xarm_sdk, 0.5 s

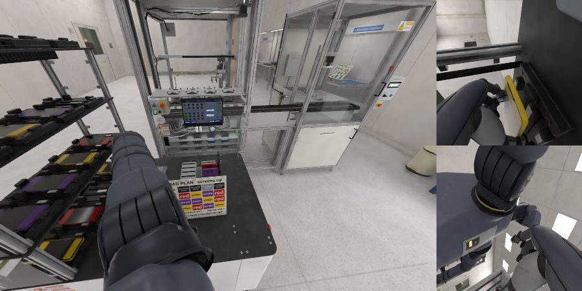R 227 -143 354, -14 98 -15, -59 4 80, 70, tips 15 -12 123, 15 101 125, 6 43 74, -10 40 66, -21 39 60. L -78 939 51, -74 28 -61, -35 -94 0, 45, tips 15 -8 124, 15 -92 126, 7 -45 63, -10 -43 56, -22 -42 51. Base. Head 57 34. Camera 98 75 643, 45 69 -57, 84 -54 0
right.set_servo_cartesian([227.1, -142.5, 353.7, 100.7, 35.1, -165.8])
right.set_gripper_position(617)
right.move_thumb(15.0, -12.4, 122.9)
right.move_index(15.0, 101.3, 125.1)
right.move_middle(6.4, 43.2, 73.9)
right.move_ring(-9.8, 40.4, 66.0)
right.move_little(-21.0, 38.8, 59.8)
left.set_servo_cartesian([-77.8, 938.5, 50.6, -179.9, 52.8, -20.5])
left.set_gripper_position(402)
left.move_thumb(15.2, -8.2, 124.2)
left.move_index(14.6, -92.5, 125.6)
left.move_middle(6.5, -44.8, 62.9)
left.move_ring(-9.8, -42.6, 55.8)
left.move_little(-22.2, -42.1, 50.8)
base.move(0.0, 0.0, 0.0)
head.move(57.3, 34.4)

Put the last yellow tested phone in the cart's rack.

right.set_servo_cartesian([226.8, -142.7, 353.7, 100.7, 35.1, -165.8])
right.set_gripper_position(615)
right.move_thumb(14.9, -12.6, 123.6)
right.move_index(15.0, 105.5, 123.4)
right.move_middle(6.4, 43.2, 74.0)
right.move_ring(-9.9, 40.5, 66.0)
right.move_little(-20.8, 38.8, 59.8)
left.set_servo_cartesian([-94.9, 947.2, 39.3, -180.3, 53.8, -21.4])
left.set_gripper_position(270)
left.move_thumb(15.8, -34.0, 120.6)
left.move_index(16.3, -65.5, 124.7)
left.move_middle(6.6, -44.8, 62.9)
left.move_ring(-9.9, -42.1, 56.3)
left.move_little(-21.9, -42.1, 50.8)
